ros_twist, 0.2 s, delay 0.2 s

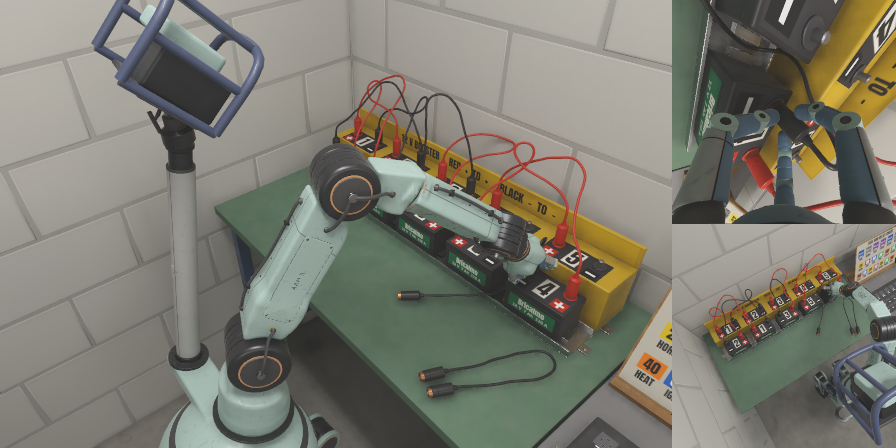R 592 -165 132, 66 6 -75, 75 -5 66, 24, tips 0 -14 143, 20 11 145, -19 12 145. Base. Camera -265 -625 949, 45 65 -61, 80 -60 -5

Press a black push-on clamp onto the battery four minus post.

twist: {linear: {x: -0.049, y: -0.001, z: 0.162}, angular: {x: -0.11, y: 0.07, z: -0.05}}
gripper: {position: 0.025}
thumb: {thumb_x: 0.000, thumb_y: 0.000, thumb_z: 0.000}
index: {index_x: 0.000, index_y: 0.000, index_z: 0.000}
middle: {middle_x: -0.004, middle_y: 0.005, middle_z: 0.001}
cmd_vel: {linear: {x: 0.000, y: 0.000}, angular: {z: 0.00}}
